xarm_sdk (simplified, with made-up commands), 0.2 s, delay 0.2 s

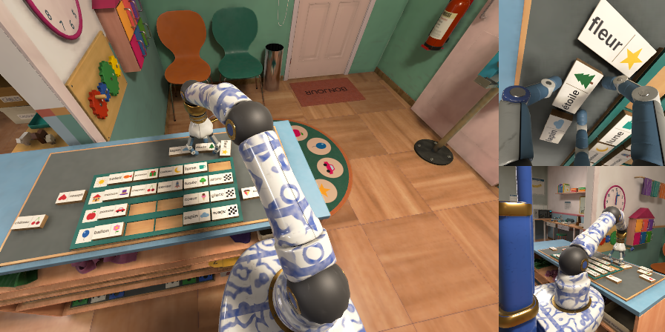R 629 207 29, -1 1 -100, -100 8 1, 66, tips 0 -41 147, 35 21 146, -35 20 146. Base. Camera 14 138 663, 61 -11 -79, -18 -98 0
arm.set_servo_cartesian([629.1, 207.0, 28.5, 179.7, 0.4, -94.8])
arm.set_gripper_position(394)
arm.move_thumb(0.0, -41.5, 147.0)
arm.move_index(35.4, 20.8, 146.2)
arm.move_middle(-35.0, 20.2, 146.5)
base.move(0.0, 0.0, 0.0)

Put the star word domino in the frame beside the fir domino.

arm.set_servo_cartesian([629.0, 206.4, 27.6, 179.7, 0.4, -94.8])
arm.set_gripper_position(284)
arm.move_thumb(0.0, -29.5, 146.0)
arm.move_index(26.4, 14.8, 146.2)
arm.move_middle(-25.0, 15.2, 146.5)
base.move(0.0, -0.1, 0.0)
